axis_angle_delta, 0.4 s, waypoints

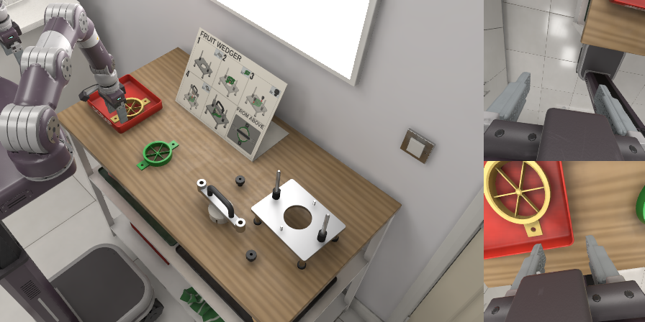R 399 106 986, 1 0 -100, -1 -100 -1, 60. L 239 399 1154, 0 1 -100, 0 -100 -1, 94. Base. Camera -91 -1000 2129, 44 44 -78, 71 -70 0

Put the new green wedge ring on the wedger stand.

right position: -3.8 -15.3 -1.4; rotation: -0.77 0.57 0.27 0.6
left position: 0.0 0.0 0.0; rotation: 1.00 0.02 0.06 0.1
base: 0.0 0.0 0.0
